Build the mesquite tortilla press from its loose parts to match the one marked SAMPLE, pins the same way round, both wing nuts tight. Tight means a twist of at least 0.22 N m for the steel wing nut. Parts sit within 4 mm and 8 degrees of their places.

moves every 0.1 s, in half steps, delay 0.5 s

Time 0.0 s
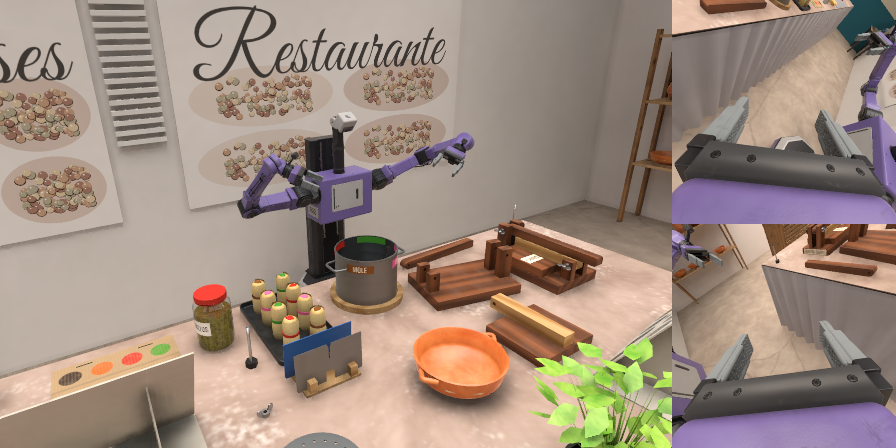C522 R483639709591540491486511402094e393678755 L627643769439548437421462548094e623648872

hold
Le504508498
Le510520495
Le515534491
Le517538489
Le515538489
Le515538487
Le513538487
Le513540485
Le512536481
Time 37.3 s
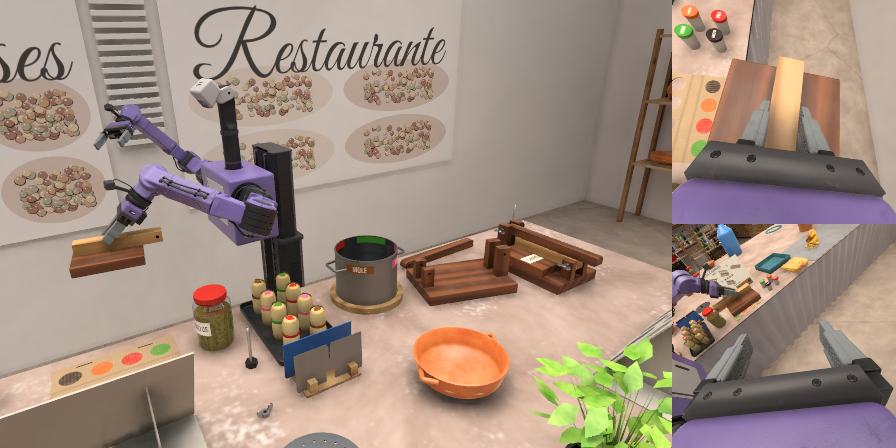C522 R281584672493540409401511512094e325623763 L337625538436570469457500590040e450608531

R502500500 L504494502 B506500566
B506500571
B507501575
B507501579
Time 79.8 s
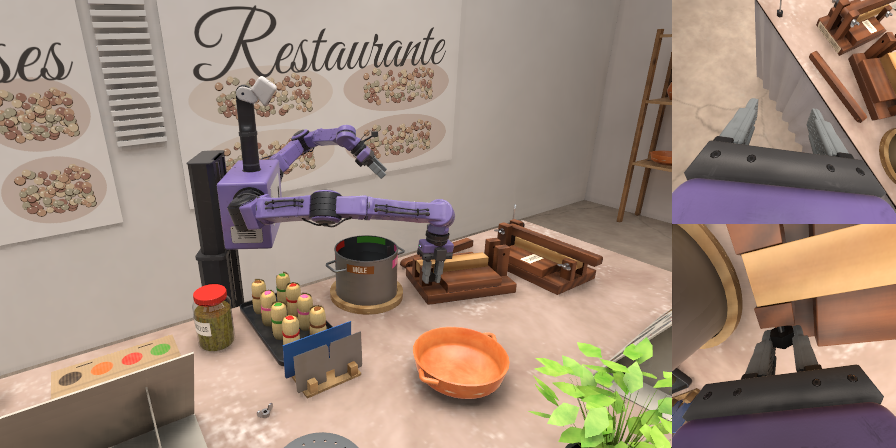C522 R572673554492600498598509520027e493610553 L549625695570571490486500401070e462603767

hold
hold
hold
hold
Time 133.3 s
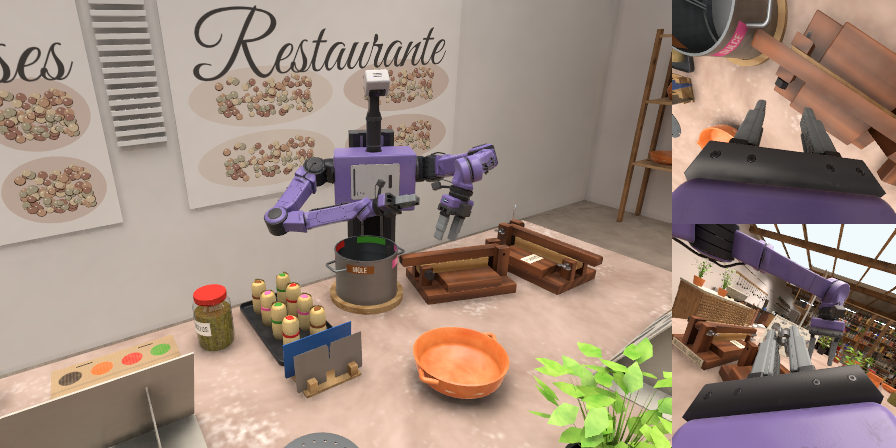C522 R570628618582468453445438444018e443656649 L581643560471595490583530547050e632598642

R498550472485536539500 L475566494496508502500
R498550470487536539500 L480554496
R498550470487536539500 L482542497
R496550472487536539500 L490526499
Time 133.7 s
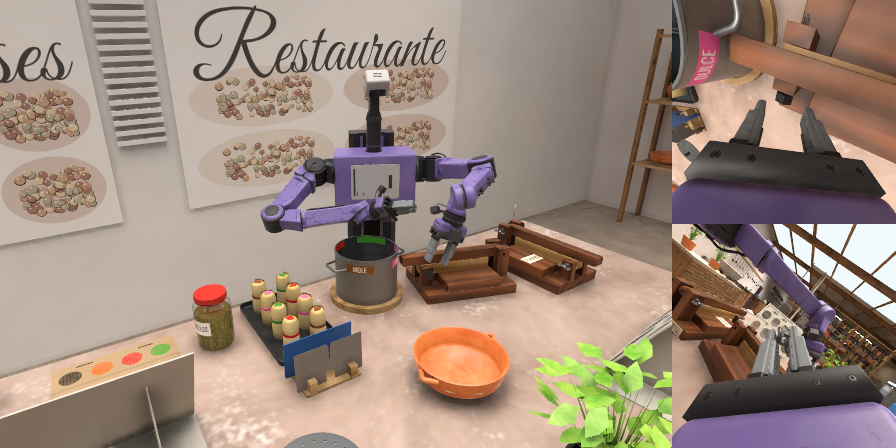C522 R568634615581475447451422461018e439653649 L575661558466593491590536524050e631608639

R496550472485536539500e540500479 L494514498500500500460
R496548474485536541500e545506480 L498506500500500500460
R496546472485536539500e549506480 L498502500500500500464
R494548472487536539500e551506480
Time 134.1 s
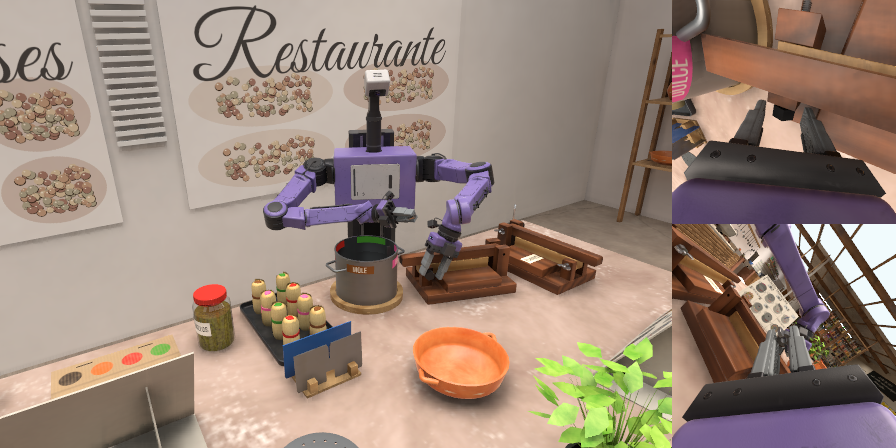C522 R567642610573487433463410478018e443648644 L571672557464593491591537519050e629615636

R494546472487536539500e553506482
R494546474487536539500
R494546474487536539500
R494546474487534539500
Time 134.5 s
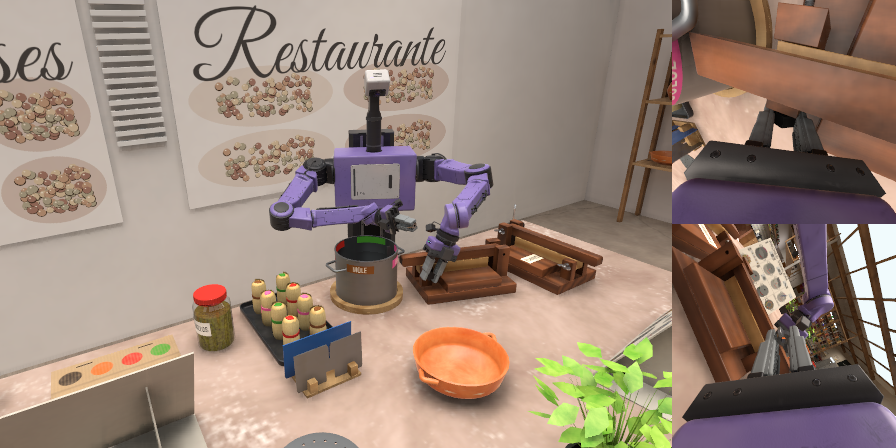C522 R567650606561495421480402490018e450649641 L570674557464593491591537519029e628615636

R492546475487534539500
R492544475487534539500
R494544474487534537500
R497542466488530531500
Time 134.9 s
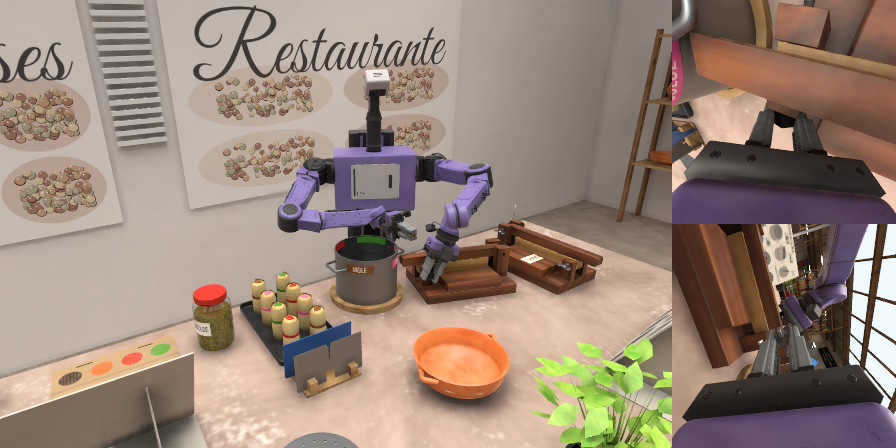C522 R566656602548500412497400499018e456649639 L570674557464593491591537519029e628615636

R503542458492522523500e544516500
R504536455
R505528461
R504516476
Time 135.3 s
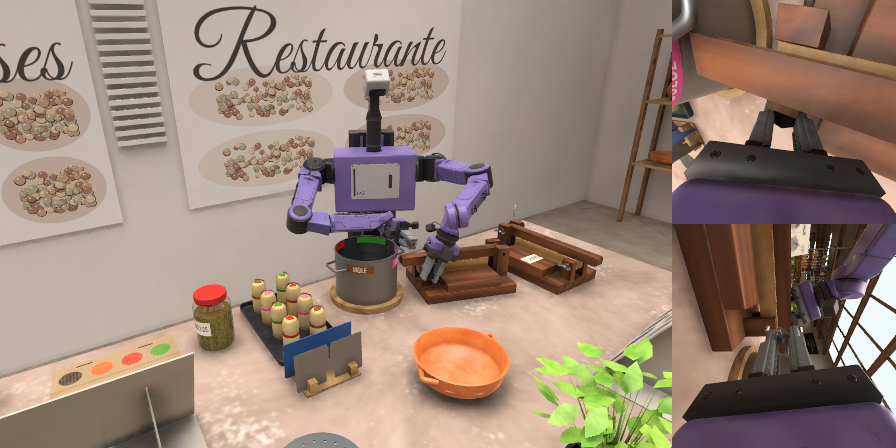C522 R565663598531501405517402504018e464650637 L570674557464593491591537519029e628615636

hold
hold
R500502498
hold
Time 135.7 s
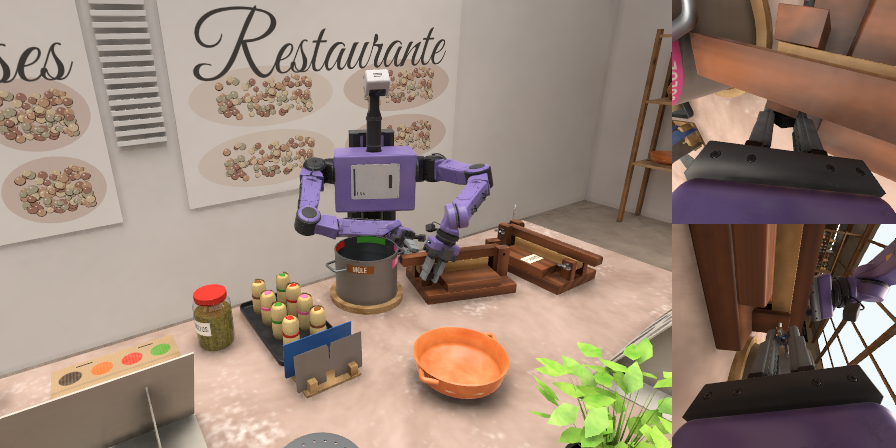C522 R565669591520500402530405506018e473652637 L570674557464593491591537519029e628615636

hold
hold
hold
hold
R498498504
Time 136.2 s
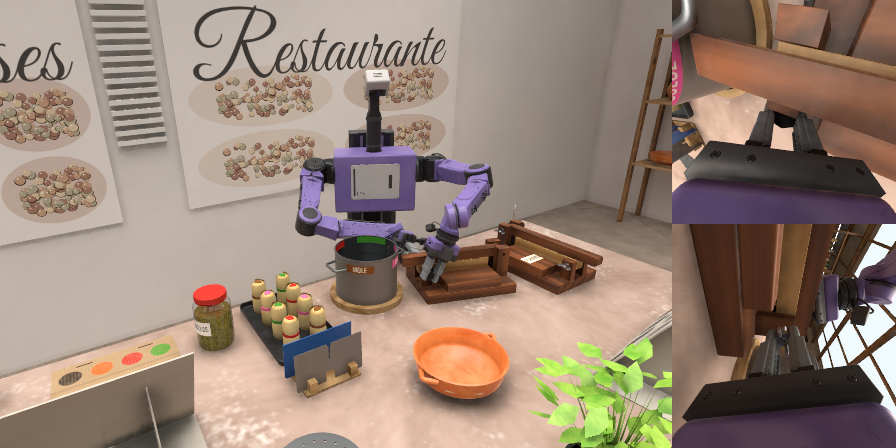C522 R566670590520500402530405506018e473653637 L570674557464593491591537519029e628615636

R499498508
R499496508
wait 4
R500500498
R499500492498500500500
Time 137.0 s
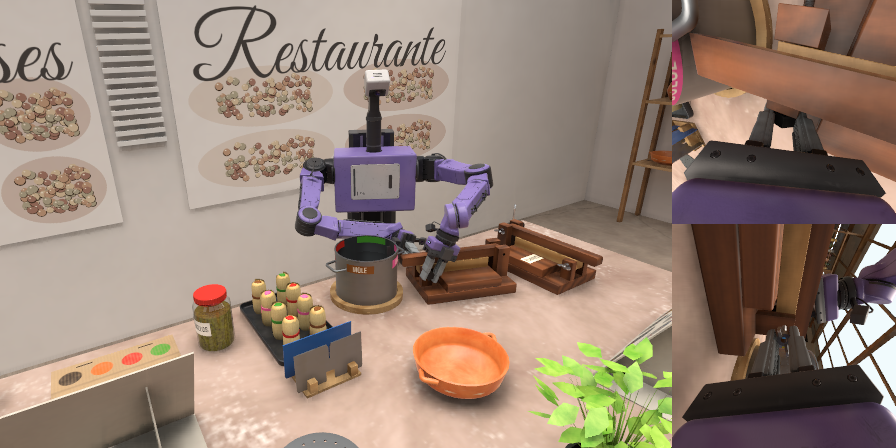C522 R565670591520500402530405506018e473653637 L570674557464593491591537519029e628615636

R499500488
R501500484498502502500
R501500484
hold
R499500492
R500500496
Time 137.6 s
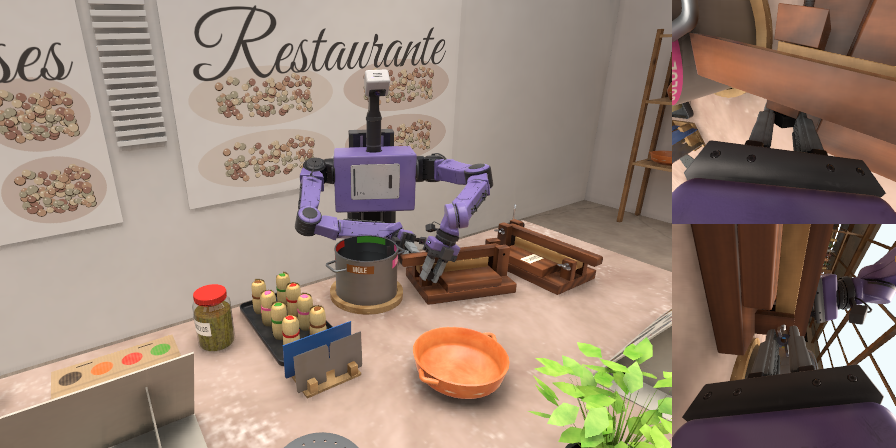C522 R565670590520500402530405506018e473652637 L570674557464593491591537519029e628615636

R500500494
R502500494
R501500492
R503500492
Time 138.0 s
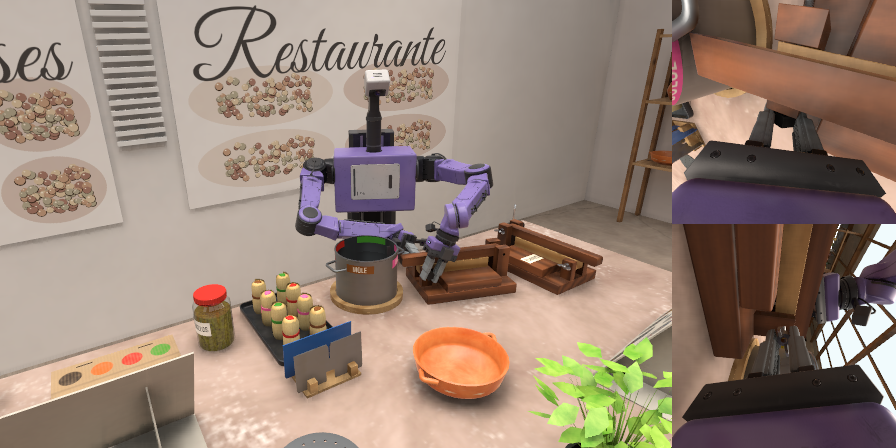C522 R565670588519499402531405506018e473652637 L570674557464593491591537519029e628615636

R501500492
R501500490
R503500488
R503500486
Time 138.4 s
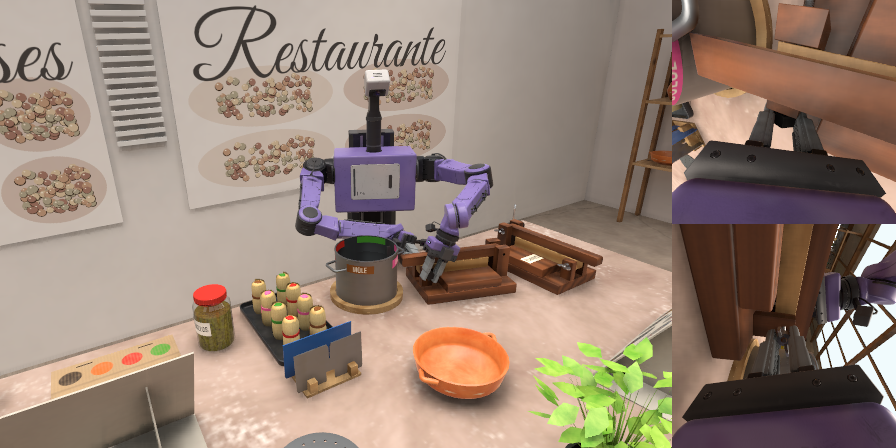C522 R565670587519499402531405506018e473652637 L570674557464593491591537519029e628615636

R503498488
R503498490
R501498490
R501500490
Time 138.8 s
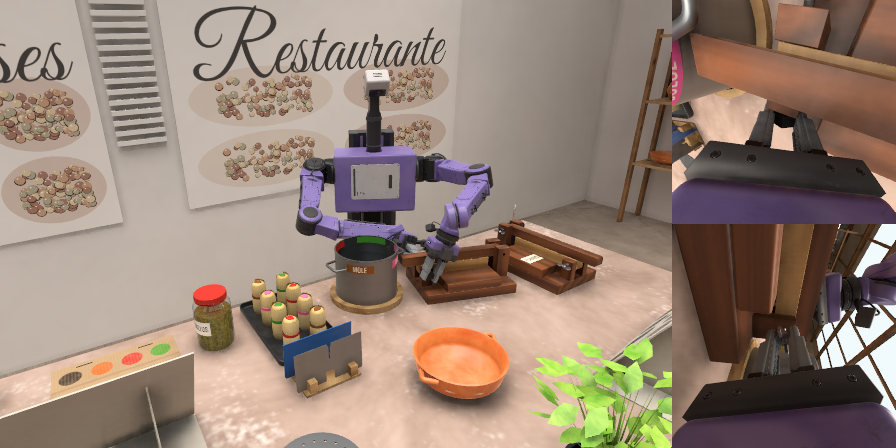C522 R566670586519500402531405506018e474652637 L570674557464593491591537519029e628615636

R501500490
R501500492
hold
hold
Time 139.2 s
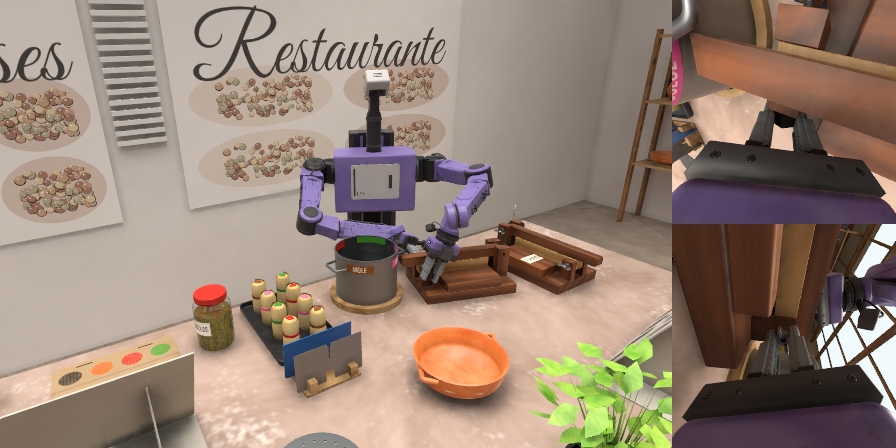C522 R566670584519500402531405506018e474651636 L570674557464593491591537519029e628615636

hold
R500498498507500457500e495524510
R500498498515500414500
R500498498522500376500
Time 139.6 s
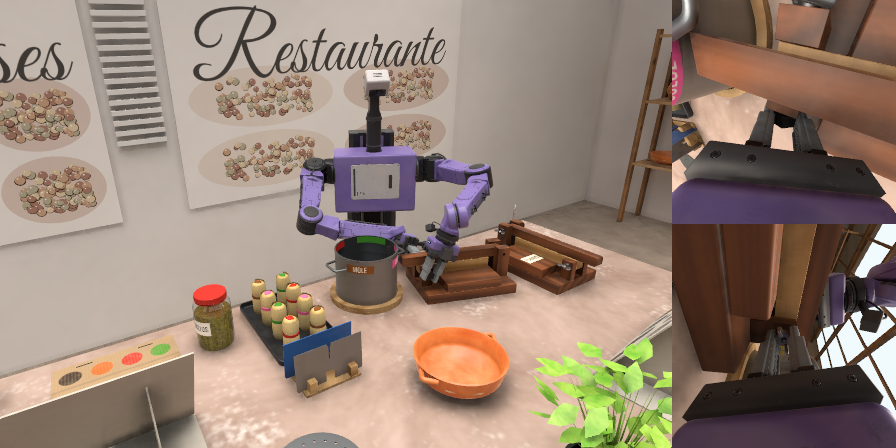C522 R566670583519500402531405506018e474651636 L570674557464593491591537519028e628615636

R500498498527498359500e490556531
R500500498526498353500
R498500498526500353500
R498500498528500351500e499552536
R498500498528500351500
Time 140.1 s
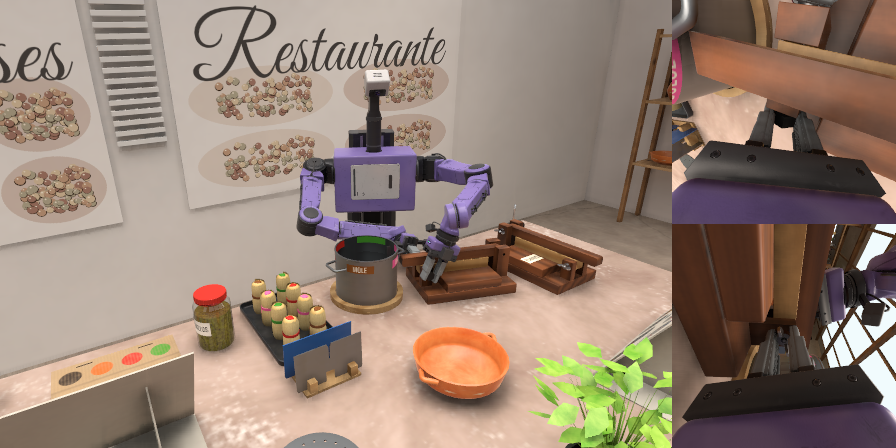C522 R567670583519500402509400502018e474655638 L570674557464593491591537519028e628615636

R498500498528500351500
R498500498528500351500e505546536
R500500498528500351500
R500500498528500351500
